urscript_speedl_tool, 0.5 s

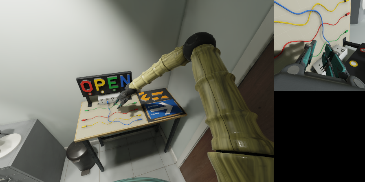R -166 663 655, -54 83 11, -74 -54 40, 30. Camera 757, 0 62 79, 100 0 0

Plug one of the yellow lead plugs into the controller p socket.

speedl(in_tool([-0.004, -0.168, -0.091, 0.42, -0.36, 1.10]), a=5)
rq_move(188)
